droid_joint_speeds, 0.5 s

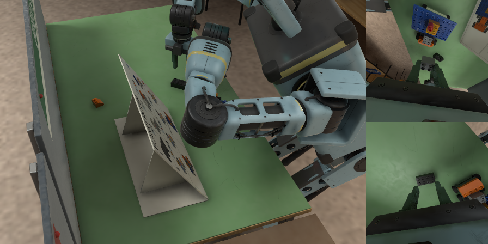R joints 143 53 -109 127 -83 81 10, 417 -222 90, -1 0 -100, -88 47 0, 41. L joints 131 18 -80 124 -86 69 18, 341 -69 186, 0 -47 -88, 100 1 0, 30. Torso joints 308. Base. Camera 496 1019 981, -5 -73 -69, -100 6 1

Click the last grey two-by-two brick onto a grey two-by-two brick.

[0.01, 0.00, 0.01, 0.00, 0.01, 0.01, 0.00, 0.62, -0.22, -0.04, -0.24, 0.02, -0.26, -0.15, -0.19, 1.00, -0.005, 0.000, 0.000, 0.000]
